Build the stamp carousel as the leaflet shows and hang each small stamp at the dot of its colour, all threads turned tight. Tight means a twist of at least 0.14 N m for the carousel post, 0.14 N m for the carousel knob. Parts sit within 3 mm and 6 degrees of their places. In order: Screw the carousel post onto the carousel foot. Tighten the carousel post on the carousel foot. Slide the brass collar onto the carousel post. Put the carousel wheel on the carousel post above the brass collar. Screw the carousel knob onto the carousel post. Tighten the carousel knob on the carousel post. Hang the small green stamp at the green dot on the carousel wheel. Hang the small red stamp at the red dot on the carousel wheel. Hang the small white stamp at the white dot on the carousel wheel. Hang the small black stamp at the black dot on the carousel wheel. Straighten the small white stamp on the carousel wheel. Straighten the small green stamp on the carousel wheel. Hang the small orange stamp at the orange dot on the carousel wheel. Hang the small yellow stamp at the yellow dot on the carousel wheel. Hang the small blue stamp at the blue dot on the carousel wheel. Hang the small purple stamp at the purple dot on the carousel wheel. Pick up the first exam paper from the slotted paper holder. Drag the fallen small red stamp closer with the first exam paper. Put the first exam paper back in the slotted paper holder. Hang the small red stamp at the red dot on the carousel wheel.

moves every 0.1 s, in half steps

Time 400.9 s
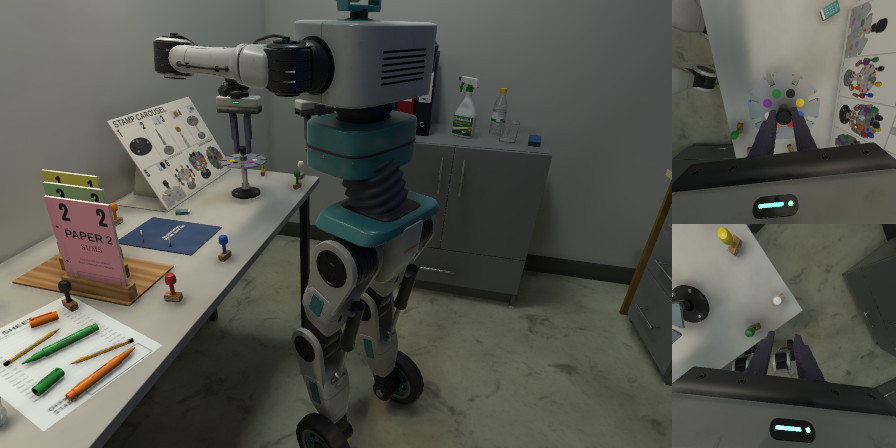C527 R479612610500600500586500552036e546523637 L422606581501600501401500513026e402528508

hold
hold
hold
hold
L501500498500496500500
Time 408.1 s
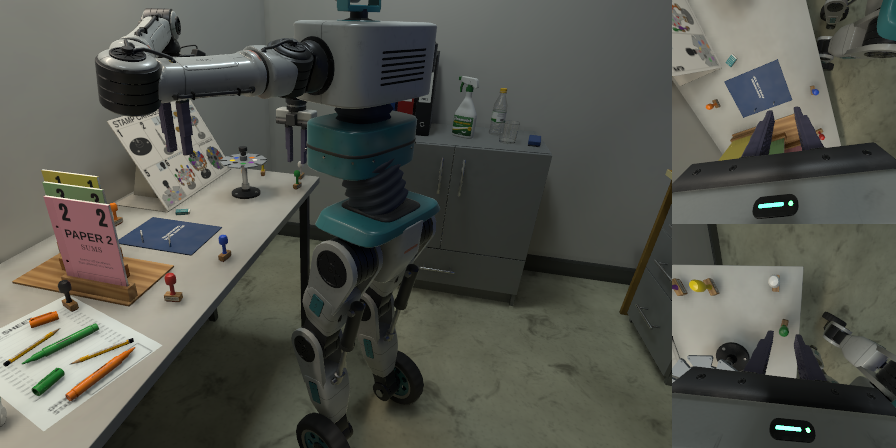C527 R465618595500600500593500463039e526527633 L405579485500600501593501464038e417528415

L499530385498406499500e603556423
L502534387497406498500e610538434
L505540390497408498500e622502438
L506544388497408500500e625482451
L507546391497406500500e620490464
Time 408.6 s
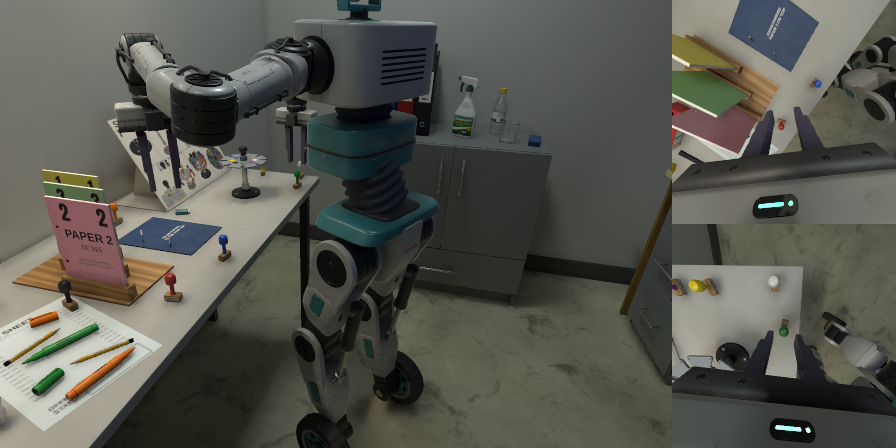C527 R465618595500600500593500463039e526527633 L407590455500600501587499549038e449535397

L507550397497406500500e608504478
L510560406497410500500e595508488
L516572418498414499500e582512496
L520582439500426500500e564514502
L520586462499440502500e542500502
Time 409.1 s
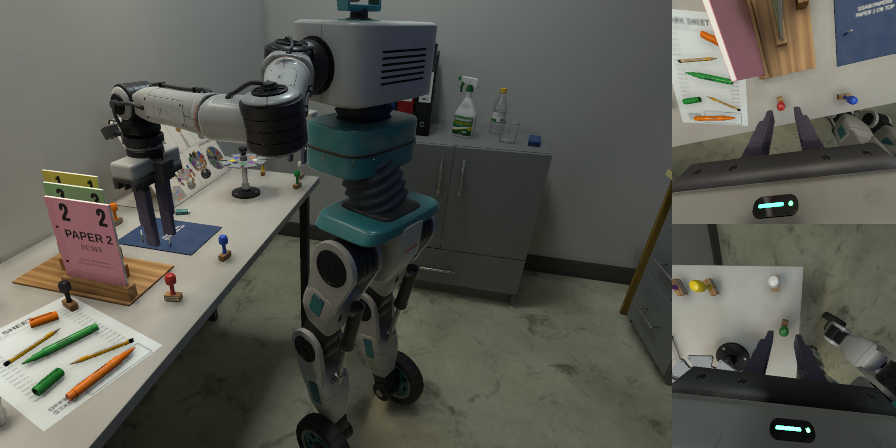C527 R465618595500600500593500463039e526527633 L411609433500600501526499597038e474537394

L514572478497464500500e517482498
L509552489e497474498
L502528497500498500500e494482498
hold
hold
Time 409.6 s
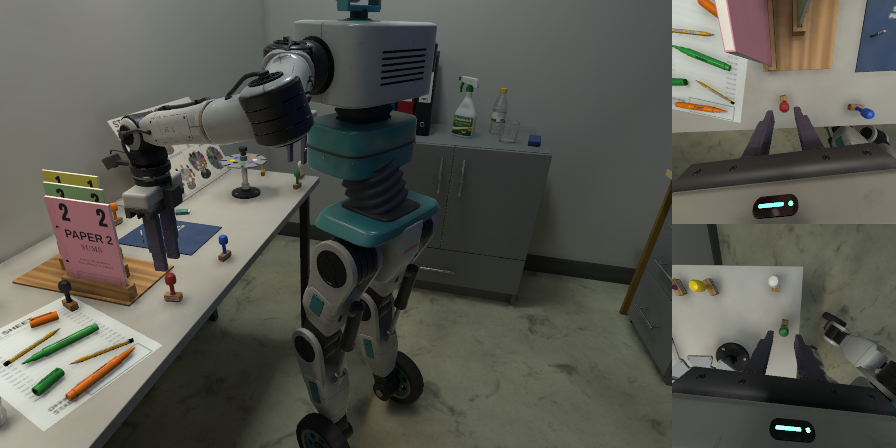C527 R465618595500600500593500463039e526527633 L412618431500600500515500599038e475533394

hold
hold
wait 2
R498516499
R498532499
R500540500
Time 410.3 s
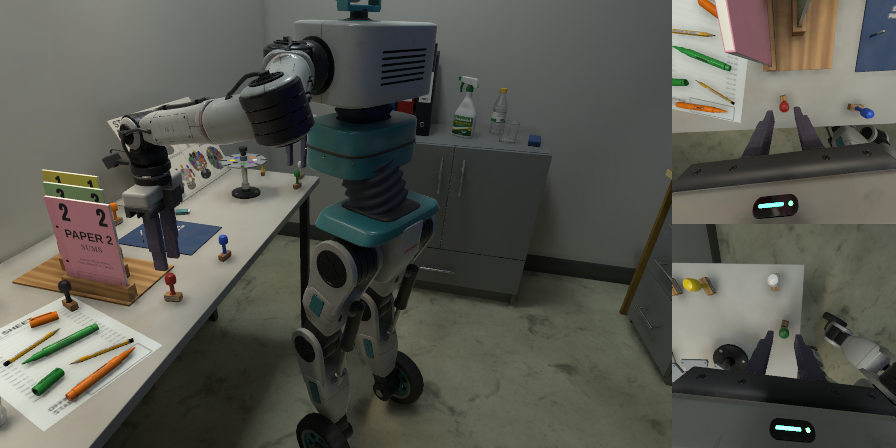C527 R465623595500600500593500463039e525529632 L412618431500600500515500599038e475533394

R500542500
R500536500
R500524500500500500474
R500512500
hold
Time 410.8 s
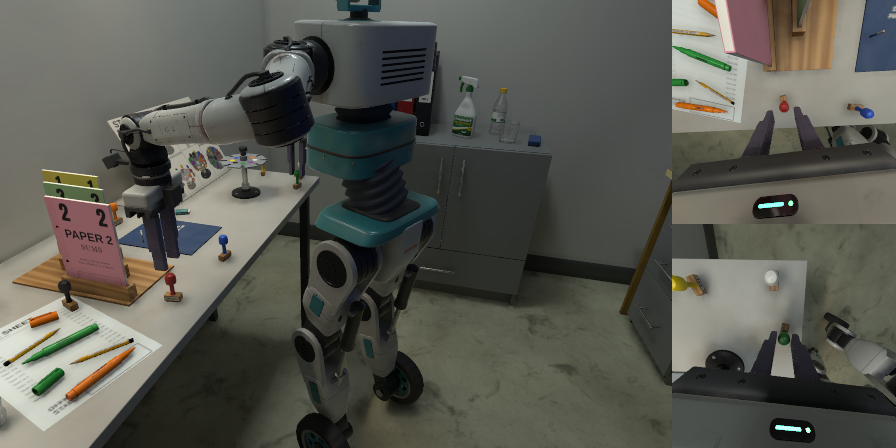C527 R465630595500600500593500463021e524534632 L412618431500600500515500599038e475533394

hold
hold
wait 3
R500466500500502500500e503476502
R498430496501508498500e502458504
R491412475501522498500e488452496
